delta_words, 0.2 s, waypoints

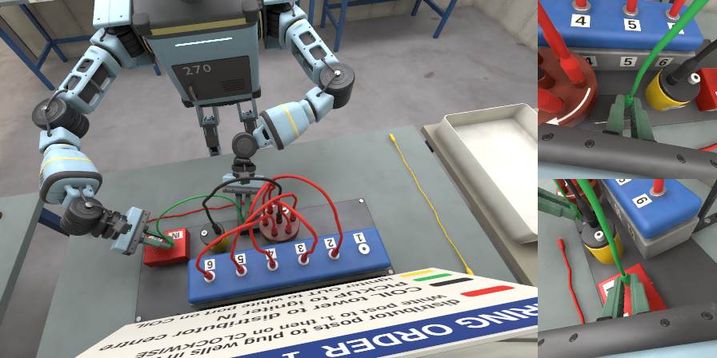R -314 671 228, 71 70 -8, -11 0 -99, 11. L -106 680 307, -7 70 -71, -99 0 10, 11. Base. Camera 765, -4 84 54, 100 4 0

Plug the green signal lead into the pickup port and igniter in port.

R right 1 down 16 tipaway 0 close 10 L left 1 down 16 near 1 tipaway 0 close 11 B500500500
